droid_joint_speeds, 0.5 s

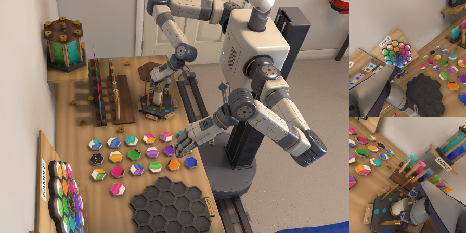R joints 95 15 -97 120 57 -94 108, 443 32 98, 0 0 -100, 100 -3 0, 20, tips 16 23 124, 15 70 125, 7 45 63, -10 43 56, -22 42 51. L joints 88 93 -52 105 92 -89 13, 429 499 308, 0 0 -100, -100 0 0, 96, tips 15 12 123, 21 -106 124, 4 -106 125, -13 -107 122, -28 -104 102. Torso joints 625. Base. Camera 732 1134 1197, -22 -64 -74, -97 21 11

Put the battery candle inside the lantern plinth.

[0.00, 0.00, -0.04, -0.01, -0.02, 0.03, 0.02, 0.95, 0.000, 0.000, 0.000, 0.000, 0.000, 0.000, 0.000, 0.000, 0.000, 0.000, 0.000, 0.000, 0.000, 0.000, 0.000, 0.00, 0.00, 0.00, 0.00, 0.00, -0.01, 0.00, 0.00, 0.000, 0.000, 0.000, 0.000, 0.000, 0.000, 0.000, 0.000, 0.000, 0.000, 0.000, 0.000, 0.000, 0.000, 0.000, -0.002, 0.000, 0.000, 0.000]
